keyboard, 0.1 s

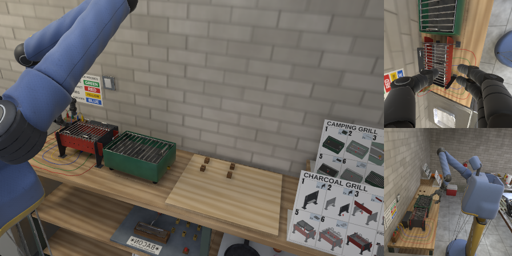R -560 601 1164, 12 90 42, -30 43 -85, 40, tips 0 -32 177, 15 31 178, -15 31 178. Base. Camera 932, 3 48 88, 100 -5 0

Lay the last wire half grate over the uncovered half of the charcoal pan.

esc
